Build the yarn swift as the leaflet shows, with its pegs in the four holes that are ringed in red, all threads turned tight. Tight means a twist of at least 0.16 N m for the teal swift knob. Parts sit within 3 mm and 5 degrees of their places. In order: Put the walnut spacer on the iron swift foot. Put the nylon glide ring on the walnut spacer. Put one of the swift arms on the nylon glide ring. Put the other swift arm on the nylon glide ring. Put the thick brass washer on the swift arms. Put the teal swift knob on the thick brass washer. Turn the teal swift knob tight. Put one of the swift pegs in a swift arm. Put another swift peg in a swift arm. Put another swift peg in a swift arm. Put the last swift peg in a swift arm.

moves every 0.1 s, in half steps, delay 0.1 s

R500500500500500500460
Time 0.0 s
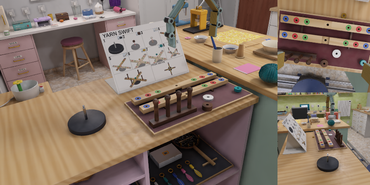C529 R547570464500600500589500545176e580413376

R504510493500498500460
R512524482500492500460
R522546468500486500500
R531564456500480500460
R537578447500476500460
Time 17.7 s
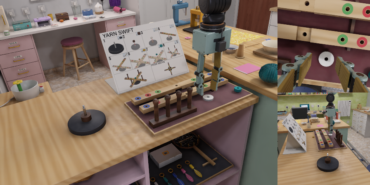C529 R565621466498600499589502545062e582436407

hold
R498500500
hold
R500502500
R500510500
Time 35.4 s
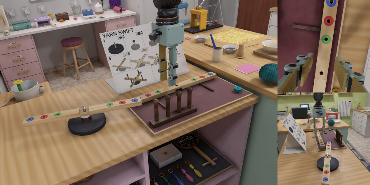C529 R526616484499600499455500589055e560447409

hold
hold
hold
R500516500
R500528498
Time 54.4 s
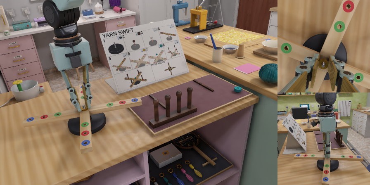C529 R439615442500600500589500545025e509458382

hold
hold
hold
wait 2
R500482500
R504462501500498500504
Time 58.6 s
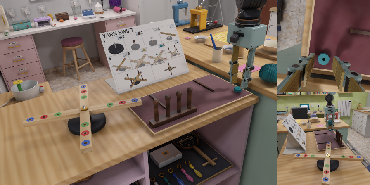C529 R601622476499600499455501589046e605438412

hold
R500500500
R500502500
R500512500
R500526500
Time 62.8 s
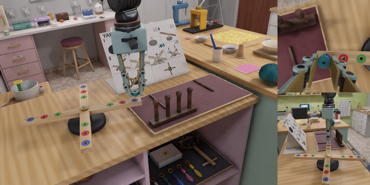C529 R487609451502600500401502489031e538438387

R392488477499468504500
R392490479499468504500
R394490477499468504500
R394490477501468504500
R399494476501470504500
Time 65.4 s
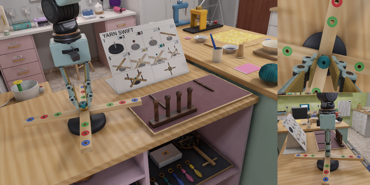C529 R439611441500600500402500479031e510455380

R500506500500586500500
R500506500500586500500
R500506500500584500500
R500506500500584500500
R500506500500586500500
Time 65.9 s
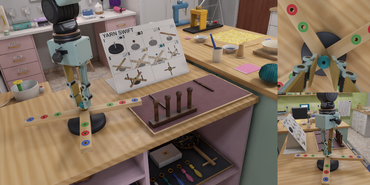C529 R439611441500600500416500553031e510455380

R500506500500586500500
R500506500500584500500
R500506500500584500500
R500506500500586500500
R500506500500586500500
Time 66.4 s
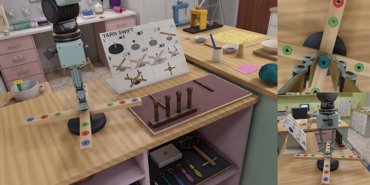C529 R439611441500600500477500597031e510455380

R500506500500586500500
R500506500500586500500
R500506500500586500500
R500506500500584500500
R500506500500584500500
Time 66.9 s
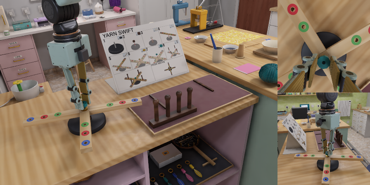C529 R439611441500600500553500585031e510455380

R500506500500586500500
R500506500500586500500
R500506500500584500500
R500506500500584500500
R500506500500586500500
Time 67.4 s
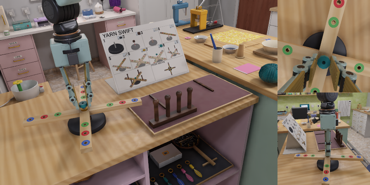C529 R439612441500600500597500524031e510455380

R500506500500586500500
R502506500500586500500
R502506500500584500500
R500506500500584500500
R500506500500584500500
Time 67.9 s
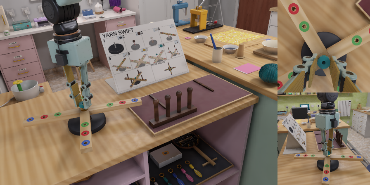C529 R439612441500600500586500449031e510455380

R500506500500586500500
R502506500500586500500
R502506500500586500500
R502506500500584500500
R500506500500584500500
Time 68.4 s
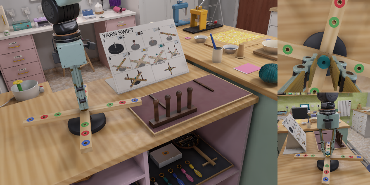C529 R439612441500600500525500403031e510455380

R500506500500586500500
R500506500500586500500
R502506500500564500500
R502506500500530500500
hold
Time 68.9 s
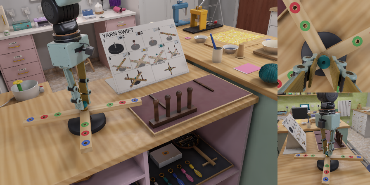C529 R439612441500600500455500411031e510455380

hold
R500506500500500500511
hold
hold
hold
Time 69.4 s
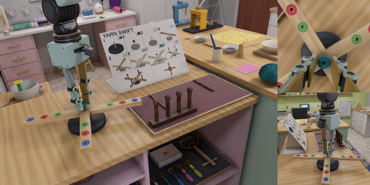C529 R439612441500600500453500412040e510455380

R500498500500492500500
R500500500500462500500
R500500500500432500500
R500500500500418500500
R500500500500416500500
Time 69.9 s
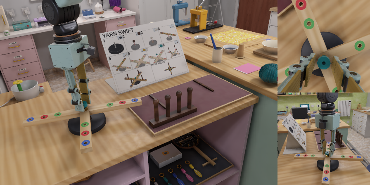C529 R439612441500600500477500403042e510455380

R500500500500416500500
R500500500500416500500
R500500500500416500500
R502500500500416500500
R502500500500416500500
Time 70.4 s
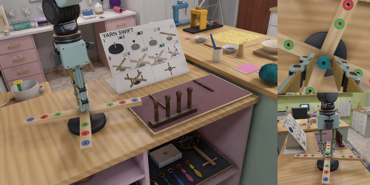C529 R439612441500600500552500415042e510455380

R500500500500416500500
R500500500500418500500
R500500500500418500500
R500500500500416500500
R500500500500416500500
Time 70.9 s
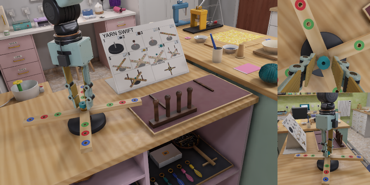C529 R439612441500600500597500476042e510455380

R500500500500416498500
R500500500500416498500
R498502500500416500500
R500500500500416500500
R500500500500416500500
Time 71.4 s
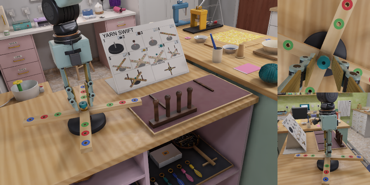C529 R439612441500600500586500552042e510456380

R500500500500416500500
R500500502500416500500
R500500500500416500500
R500500500500418500500
R500500500500418500500
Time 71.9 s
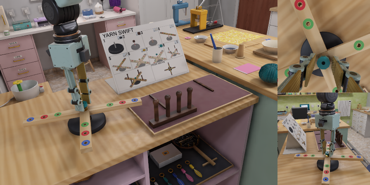C529 R439612441500600500524500597042e510456380

R500500500500416500500
R500500500500416500500
R500500500500416500500
R500500500500416500500
R500500500500416500500
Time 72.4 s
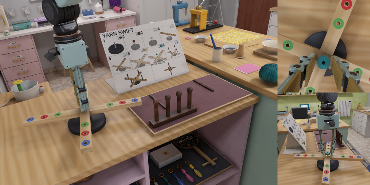C529 R439612441500600500449500586042e510456380

R500500500500416500500
R500500500500416500500
R500500500500416500500
R500500500500418500500
R500500500500418500500
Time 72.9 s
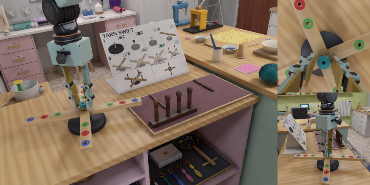C529 R439612441500600500403500525042e510456380

R500500500500420500500
R500500500500446500500
hold
hold
R500500500500502500482
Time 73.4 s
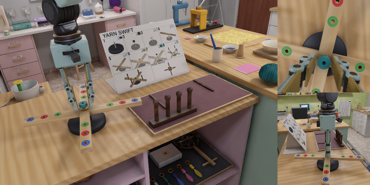C529 R439612441500600500404500471042e510456380

hold
R500500500500500500500
hold
hold
hold
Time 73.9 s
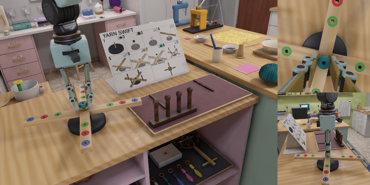C529 R439612441500600500404500471031e510456380

R500500500500504500500
R500500500500532500500
R500500500500564500500
R500500500500580500500
R500500500500584500500
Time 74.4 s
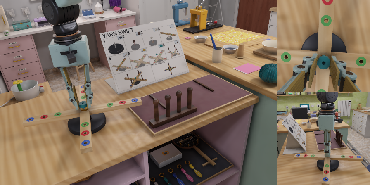C529 R439612441500600500400500494031e510456380

R500500500500584500500
R500500500500584500500
R500500500500584500500
R500500500500584500500
R500500500500584500500
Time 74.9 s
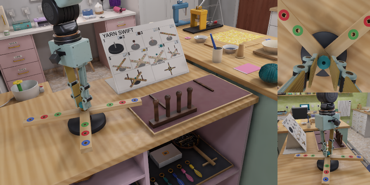C529 R439612441500600500425500566031e510456380

R500500500500584500500
R500500500500584500500
R500500500500584500500
R500500500500584500500
R500500500500584500500
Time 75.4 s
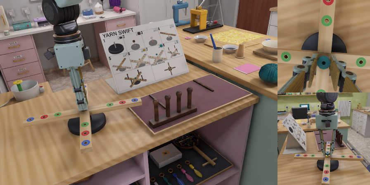C529 R439613441500600500493500600031e510456380

R500500500500584500500
R500500502500584500500
R500500502500584500500
R500500502500584500500
R500500500500584500500
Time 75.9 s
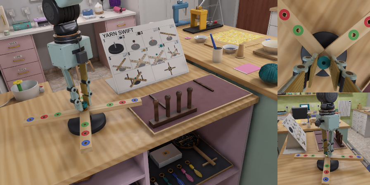C529 R439613441500600499566500576031e510456380

R500500502500584500500
R500500502500584500500
R500502502500584500500
R500502502500584500500
R500502502500584500500
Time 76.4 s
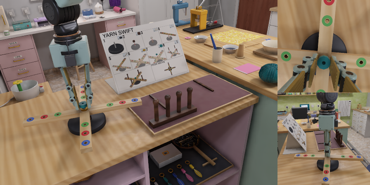C529 R439613441500600500600500507031e510456380

R500502502500584500500
R500502502500584500500
R501502502500584500500
R501502502500584500500
R502502500500584498500
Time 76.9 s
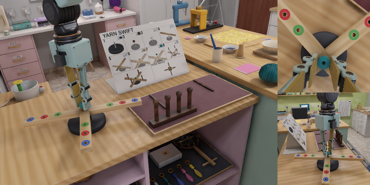C529 R439613441500600500576500435031e510456380

R500502500500584498500
R502502500500584500500
R502502500500584502500
R502502500500584500500
R502502500499584498500
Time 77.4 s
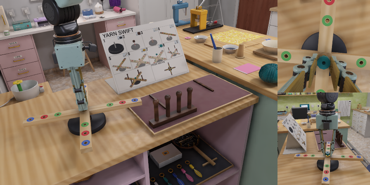C529 R439613441499600500508500400031e510455380

R502502500498582500500
R502502500500558500500
R502502500500526500500
hold
R502502500500500500500
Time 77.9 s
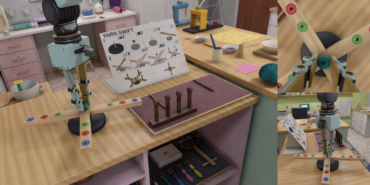C529 R439613441500600500452500412031e510456380

R502502500500500500511
hold
hold
hold
R500500500500498500500
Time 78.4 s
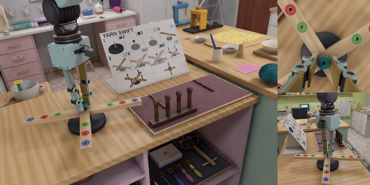C529 R439613441500600500452500412040e510456380

R498498500500474500500
R498500500500440500500
R500500500500420500500
R500500500500416500500
R500500500500416500500
